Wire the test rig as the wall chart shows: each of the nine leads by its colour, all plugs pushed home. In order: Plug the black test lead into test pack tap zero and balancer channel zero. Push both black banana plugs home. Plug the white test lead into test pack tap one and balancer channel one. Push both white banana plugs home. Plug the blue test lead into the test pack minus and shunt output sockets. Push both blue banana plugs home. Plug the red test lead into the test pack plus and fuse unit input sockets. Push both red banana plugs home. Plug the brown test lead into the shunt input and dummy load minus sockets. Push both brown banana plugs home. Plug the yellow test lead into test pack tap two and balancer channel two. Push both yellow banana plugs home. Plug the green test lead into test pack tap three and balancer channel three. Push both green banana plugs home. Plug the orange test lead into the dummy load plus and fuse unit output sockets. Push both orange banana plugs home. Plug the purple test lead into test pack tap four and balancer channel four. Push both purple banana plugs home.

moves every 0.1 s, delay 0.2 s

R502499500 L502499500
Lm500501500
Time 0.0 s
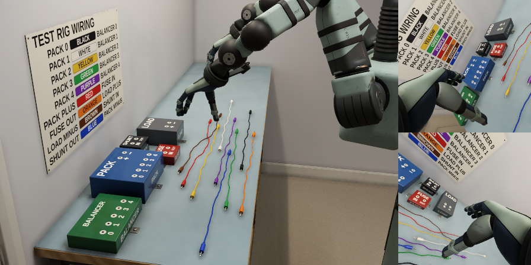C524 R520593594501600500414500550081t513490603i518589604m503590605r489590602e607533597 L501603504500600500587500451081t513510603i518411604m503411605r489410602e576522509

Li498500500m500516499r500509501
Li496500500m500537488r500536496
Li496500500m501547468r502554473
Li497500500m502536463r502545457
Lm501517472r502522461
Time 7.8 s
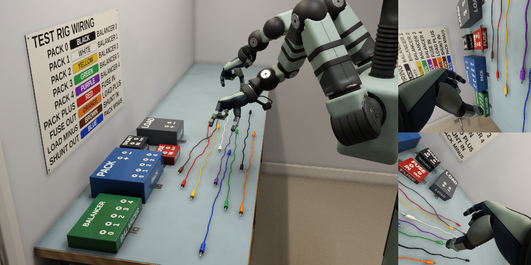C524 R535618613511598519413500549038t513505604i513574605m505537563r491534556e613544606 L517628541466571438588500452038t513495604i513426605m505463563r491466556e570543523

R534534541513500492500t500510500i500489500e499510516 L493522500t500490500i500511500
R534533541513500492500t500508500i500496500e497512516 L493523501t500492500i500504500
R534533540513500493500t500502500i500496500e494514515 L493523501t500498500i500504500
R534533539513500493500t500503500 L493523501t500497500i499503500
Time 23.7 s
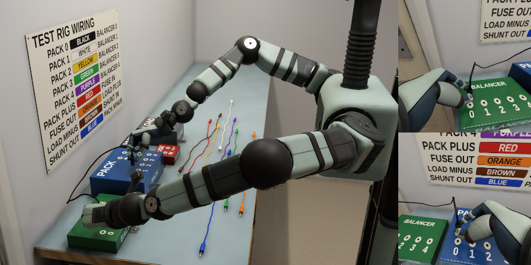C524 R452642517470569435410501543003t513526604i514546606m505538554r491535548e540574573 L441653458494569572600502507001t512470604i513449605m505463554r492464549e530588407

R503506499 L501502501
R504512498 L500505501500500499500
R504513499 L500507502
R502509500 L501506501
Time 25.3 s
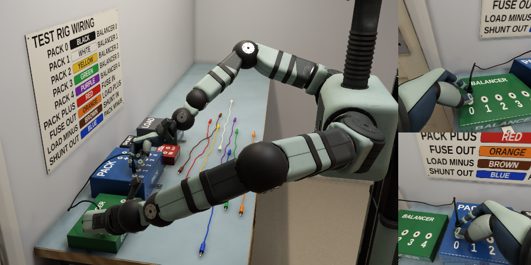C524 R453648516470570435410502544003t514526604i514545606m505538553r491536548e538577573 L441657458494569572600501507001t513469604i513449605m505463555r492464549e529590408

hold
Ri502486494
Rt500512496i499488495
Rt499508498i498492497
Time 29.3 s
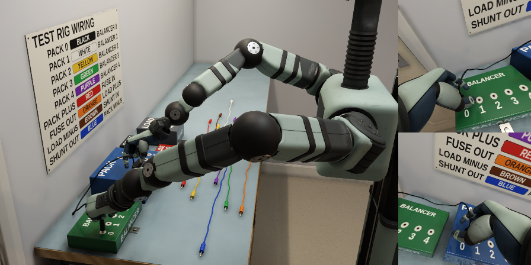C524 R452646510479587456410500543014t513520604i513555605m506537555r491535550e538573556 L442655464497587549600500507011t512476604i513443605m505463555r492465550e526579416

R502517499m500501505 L502517502499500500500m500499505e494514502
R502519500m499501505 L502519502m500499505
R501518500 L502519501
R501519499m499501505 L503520500
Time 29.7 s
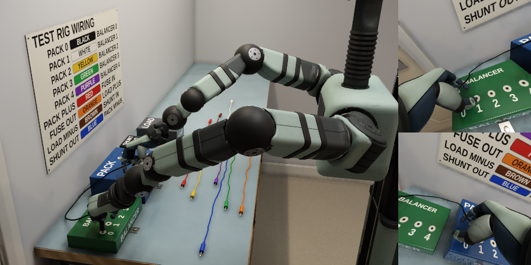C524 R452649509480590461410499544013t513521604i513557605m506536559r491534555e538576550 L441658465496590544600501507012t513478604i513443605m505464558r492466555e524578421

R500519499m500501506 L502519499m499499506
R500515500m500501506r500499501
Rm500501507 Lm499499507
Rm500501507r501499502 Lm500499508
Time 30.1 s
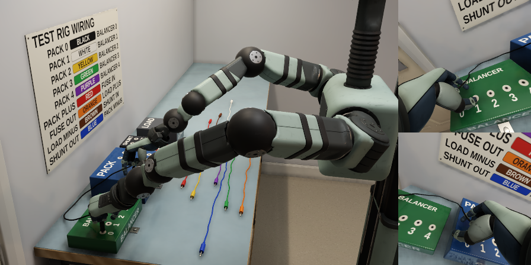C524 R452651509479590462410498544013t513522604i513558605m505536559r491534555e537578549 L442658466494590543600503507012t513478604i513443605m505464558r492466555e523580421

Rm500502508 Lr500500501
R500513500m500502508 L502517499m500499509
R500502501r500500501 L502506498m500499509
R499488502i500499500m499503507 L501491497m500499510r499500501
R499468503 L500472498m499498509
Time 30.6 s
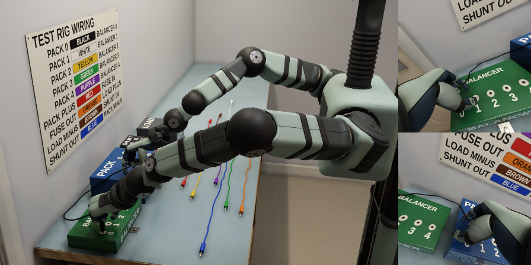C524 R452651509480590462410498544013t513522604i513558605m506536562r492533556e537578549 L442658466495590543600503507012t513478604i513443605m505464559r492466555e523580422

R501452502r499501499 L501454500m499498507
R504449502m500500499 L504449501r500500499
R505456501m501499496 L505455501m500500498
R503475501m501498495 L503474501m500501496
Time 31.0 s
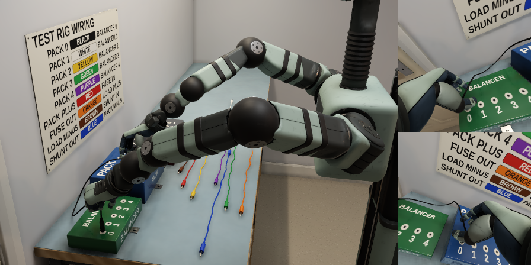C524 R451638509481590461410500544014t513522604i513557605m505538568r492534556e540570550 L441646465497590543600500507013t513478604i513443605m505463570r491466556e526573420

R500492501 Lm500501496
Lm500501497
R500500501
Lm500500498
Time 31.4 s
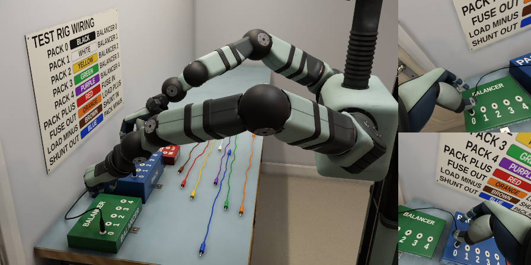C524 R452629509481590461410500544013t513522604i513557605m506536563r491534555e543565550 L442637465497590544600500507012t513478604i513443605m505464566r491466555e529567420

L503501500
L502518500m500500498
L501537500
L500542501
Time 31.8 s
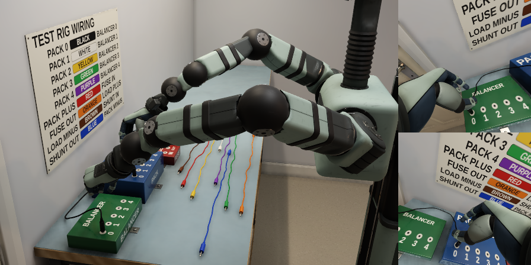C524 R452629509481590461410500544013t513522604i513557605m506536563r491534555e543565550 L442638465497590544600500507012t513478604i513443605m505464564r491466555e529568420

L501536501
L502526501
L502520500
L502517501
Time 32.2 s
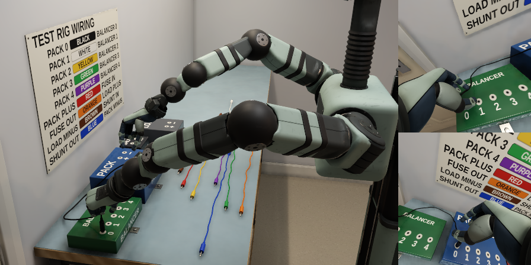C524 R451629509481590461410500544012t513522604i513557605m506536563r491534555e543565550 L441654465497590544600500507012t513478604i513444605m505464563r491466555e525575420

L502517502i499499500
L503517502m500499501
L504519500
Lm500499503r501500502
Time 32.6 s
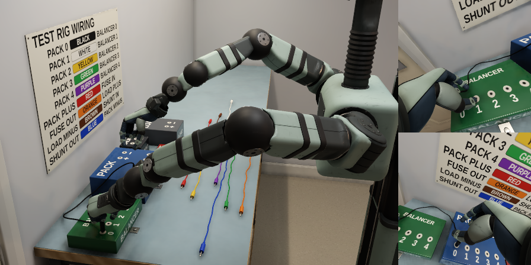C524 R452628509481590461410500544012t513522604i513557605m506536563r491534555e543565550 L441658466495590544600502507012t513478604i513443605m505464559r491466554e524579421

hold
hold
L503501499m500499505r500500503
L504486498
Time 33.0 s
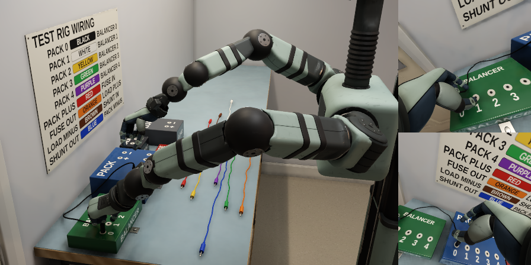C524 R452629509481590461410500544012t513522604i513557605m506536563r491534555e542565550 L441660465495590543600502507013t513478604i512443605m505463557r492466554e523579422

L502467499m500499506
L502452501i501501500m500500506r500500499e512479494
L503448501m500501502r500500499
L503457501i500501500m500501499
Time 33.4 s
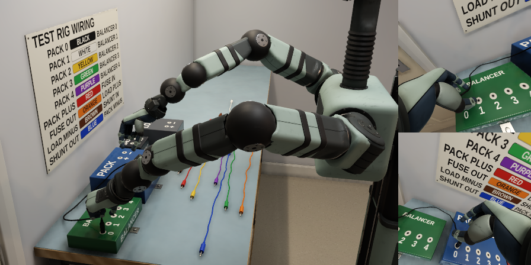C524 R451629509481590461410500544012t513522604i513557605m506536563r491534555e543565550 L441649465497590544600500507013t513478604i512442605m506463564r492466556e527573420

L502475501
hold
Lm500500499
L501499501
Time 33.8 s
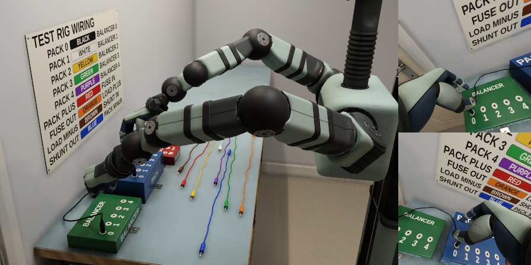C524 R452629509481590461410500544012t513522604i513557605m506536563r491534555e543565550 L442638465497590544600500507012t513478604i513443605m506464563r492466556e529568419

hold
hold
L502498501
L502498502
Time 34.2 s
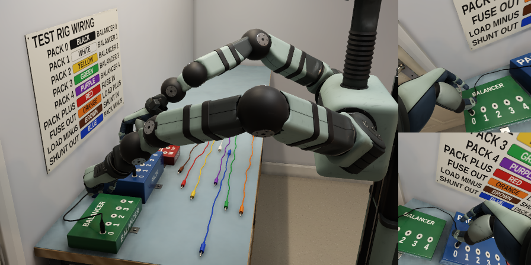C524 R452629509481590461410500544012t513522604i513557605m506536563r491534555e543565550 L442637465497590544600500507012t513478604i513443605m506463563r492466556e530568419

hold
hold
hold
R506502516504499499500 L504499504495501501500
R510504533509498497500 L507498509490502501500
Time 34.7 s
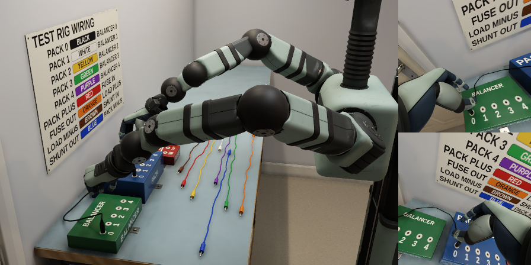C524 R452629509481590461410500544012t513522604i513557605m506536563r491534555e543565550 L442637465497590544600500507012t513478604i513443605m506463563r492466556e530568419

R513506548514497496500 L509498515485502501500
R514507554516497495500 L510498517483502501500
R515508556517497495500 L511498516482503501500
R516508556517496494500e504494516 L511499515482503500500
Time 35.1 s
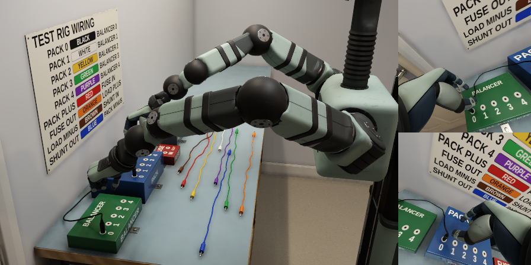C524 R455631520485594471409498541012t513522604i513557605m506536563r491534555e544561555 L444637468497594533600501505012t513478604i513443605m506463563r492466556e529564424

R516509556517496494500 L511499515482503501500
R516510558518496494500 L511500516482503501500
R516510558518496495500 L511500517481503501500
R516509557518497495500 L511500516481502501500
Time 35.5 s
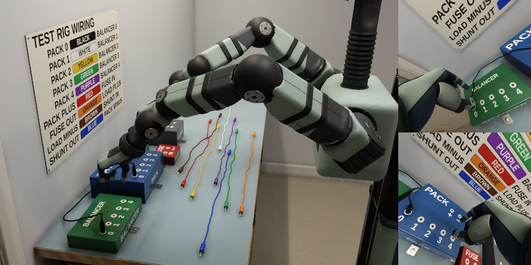C524 R461635547495600497406496535012t513522604i513557605m506536563r491534555e548557563 L448637474497600505600503499012t513478604i513443605m506463563r492466556e529556441

R516510557517497494500 L511500516482502501500
R516510557517497494500 L511501516482503501500
R516511557518496495500 L511502516482503501500
R515511556518496495500 L511502516482503501500
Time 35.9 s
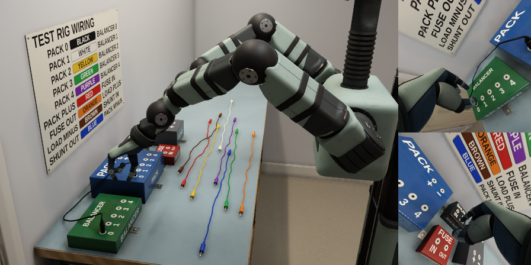C524 R467639569501598519405495529012t513522604i513557605m506536563r491534555e549555566 L451637479495598481600504495012t513478604i513443605m506463563r492466556e529554454

R515512556517496495500 L511502515482503501500
R515512554517497495500 L511503515482503501500
R515512551516497495500 L511503514483503501500
R514511546515497495500 L510504512485502501500
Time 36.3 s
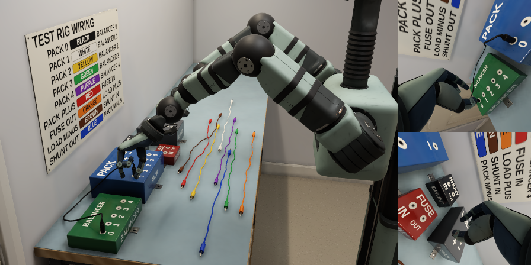C524 R473643593506590543403496523012t513522604i513557605m506536563r491534555e549556569 L455638484493590457599503490012t513478604i513443605m506463563r492466556e531555471

R512510541513497496500 L508504509487502500500
R511510536512498497500e493514510 L507504508488502500500e499517520
R509510530510498497500 L506505507490501501500e496518514
R507510523508499498500 L505507505492501501500e496517512
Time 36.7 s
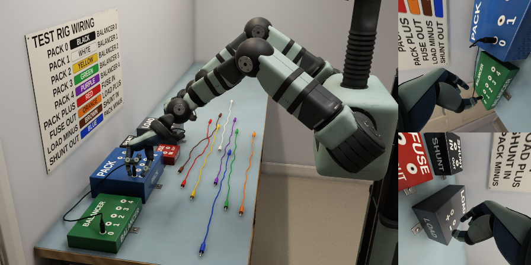C524 R478648614510579561402499518012t513522604i513557605m506536563r491534555e547560572 L459639489490578439599501486012t513478604i513443605m506463563r492466556e534560485

R504506512504499499500 L503505502
L502501499
hold
R501498498
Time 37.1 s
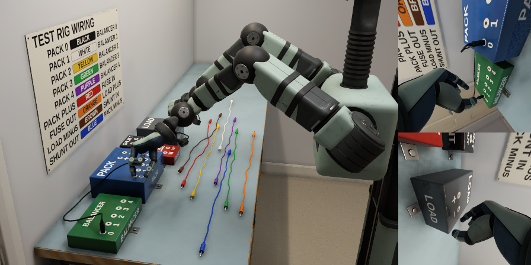C524 R481652624511571570401500516012t513522604i513557605m506536563r491534555e545564575 L460641492488571430599500484012t513478604i513443605m506464563r492466556e533565490

L501500499
hold
L500501499
R501499498 L500501497
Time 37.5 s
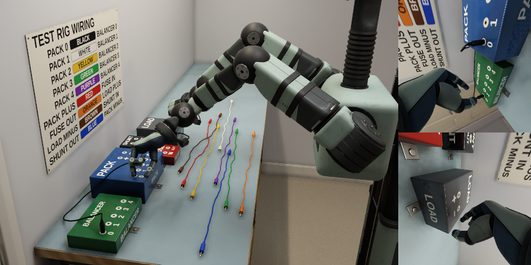C524 R481652624511571570401500515012t513522604i513557605m506536563r491534555e545564576 L460641492488571430599500484012t513478604i513443605m506464563r492466556e533565490

hold
hold
hold
hold
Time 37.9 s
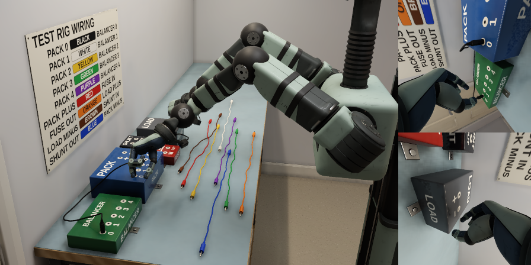C524 R481652624511571569401500515012t513522604i513557605m506536563r491534555e545564575 L460642491488571430599500484012t513478604i513443605m506463563r492466556e533565490

hold
Le492506494
Le489508490
R500499498
hold
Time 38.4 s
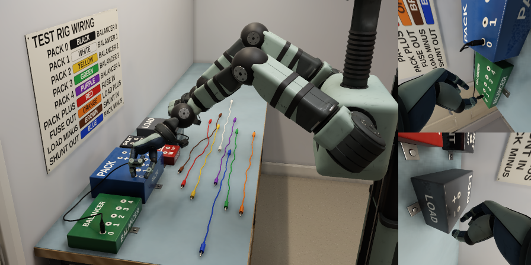C524 R481652624511571569401500515012t513522604i513557605m506536563r491534555e545564575 L460641491488571430599501484012t513478604i513443605m506464563r492466556e532565489

hold
hold
B499499500
B498493500
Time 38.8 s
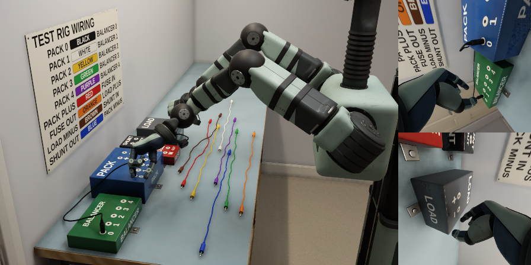C524 R481652624511571569401500515012t513522604i513557605m506536563r491534555e545564575 L460642491488571430599500484012t513478604i513443605m506464563r492466556e530566487

B495485500
B493477500
B490469500
B487462500
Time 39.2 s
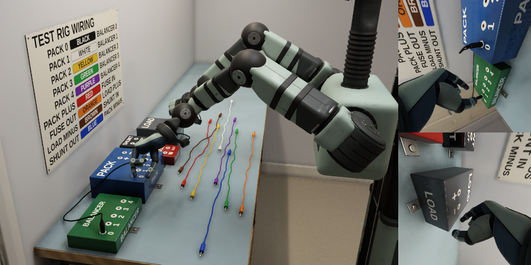C524 R482652626511571570401500515012t513522604i513557605m506536563r491534555e547564578 L462642494488571431599500484012t513478604i513443605m506463563r492466556e532566489

B485455500
B483449500
B482444500
B480440500
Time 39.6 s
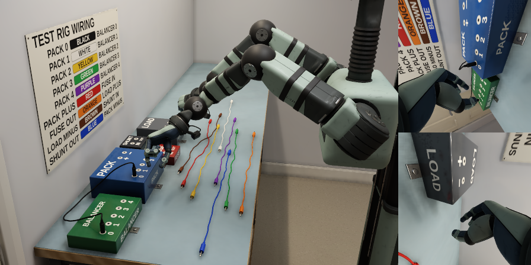C524 R491652642511571570401500515012t513522604i513557605m506536563r491534555e554564591 L471642509488571430599500484012t513478604i513443605m506464563r492466556e539566503

B479437500
B479434500
B478432500
B478431500
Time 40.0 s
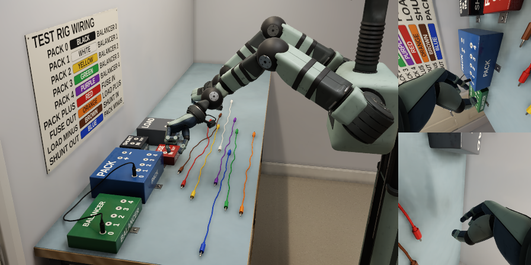C524 R504652666511571569401500515012t513522604i513557605m506536563r491534555e567564614 L484642533488571430599500484012t513478604i513443605m506464563r492466556e552566525

B478432500
B478434500
B479436500
B480440500
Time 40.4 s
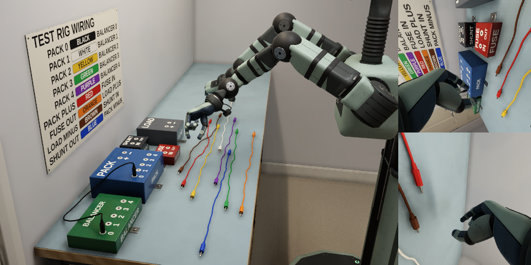C524 R519652692511571569401500515012t513522604i513557605m506536563r491534555e581564640 L498641559488571430599500484012t513478604i513443605m506463563r492466556e566566551

B481443500
L500500498 B483448500
B485454501
B487461500
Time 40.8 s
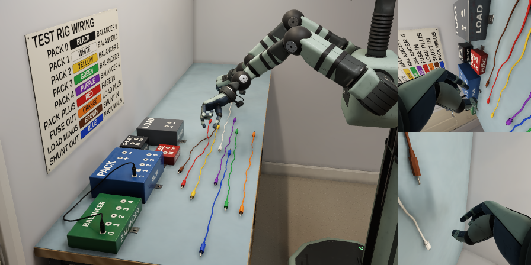C524 R533652717511571569401500515012t513522604i513557605m506536563r491534555e597564668 L512641584488571430599500484012t513478604i513443605m506464563r492466556e582566580

B489468500
B492475500
B495483500
B497491500
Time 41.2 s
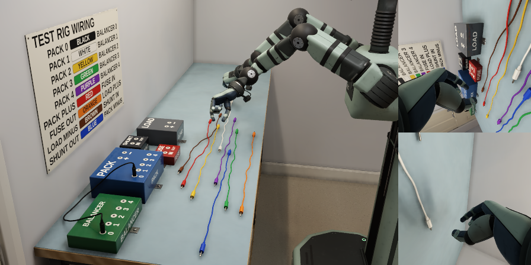C524 R539652729511571569401500515012t513522604i513557605m506536563r491534555e603564679 L519641596488571430599500484012t513478604i513443605m506464563r492466556e588566590

hold
hold
hold
hold
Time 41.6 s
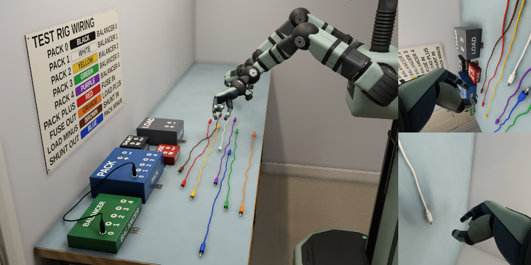C524 R541652732511571570401500515012t513522604i513557605m506536563r491534555e605564683 L520642599488571430599500484012t513478604i513443605m506463563r492466556e590566594

hold
R502509500t500502500i500499500 L502514500t500500501i500501500
R501519500t499503499i500497499m500500499 L501530500t500499500i501503499
R501526500t500507498i501492498m500500498r500500498 L500542500t500494499i501508498m500500498r500500498
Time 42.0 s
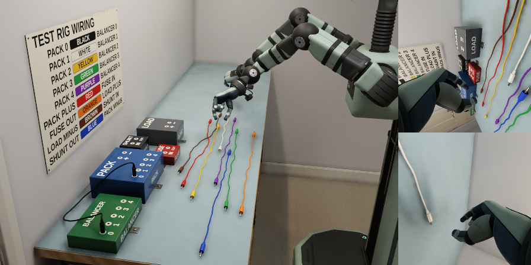C524 R541653732511571569401500515012t513522604i513557605m506536563r491534555e605565683 L521643599488571430599501484012t513478604i513444605m506464563r492466556e590567595

R501527500t499500500i499500500m499500500r501500500 L500543501t500499500i500501500m499500500r499500500e488536507
R502525500501500500500t500503500i500497500m499500500 L502540502500500500500t500496499i500503499m500500499r500500499e488536503
R502522500t501507499i501494499m500500498r500500498 L502534500t499501501i499496501m500500501r500500501e491532502
R502519500t500499500i500501500m500501500r500500501 L502528499t500501501
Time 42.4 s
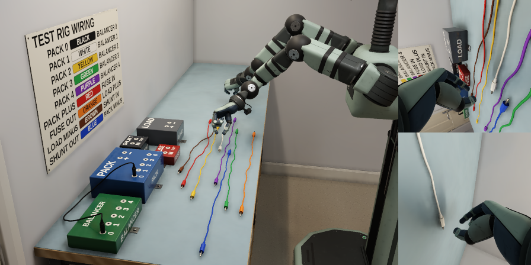C524 R541663732511571569401500515007t513525603i513553605m505536562r492534555e602571684 L520659600489571430599500484007t513476604i513448605m505464562r491466555e587577597

R501517500t500498501i500502501 L502523500t500501501i500498501
R501514499t499499501i499500501m500500502 L501516500t500497500i500503500
R501510499i500498501 L501511499t500494500i500504500
R501504499t500504500i500496500 L501506499t500494500i500504500
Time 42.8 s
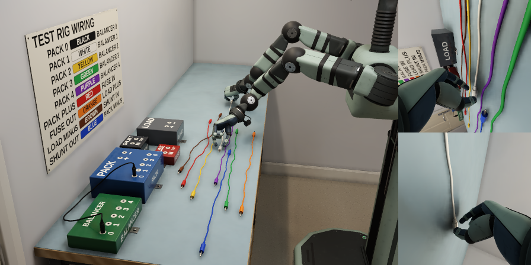C524 R541671733511571570401500515006t513526604i513553605m505537562r492534555e599578684 L521670600489571430599500484009t513476605i513445605m505464563r492466556e585587599

Rt500504500i500496500 Lt500495500i501504500
R502502499t500501500i500497499 Lt501494500i501505500
Rt501506498i502492497m500500498r500500498 Lt500498499i500502499
Rt501511496i502487495m500500497 Lt501494498i501506498m500500499r500500499
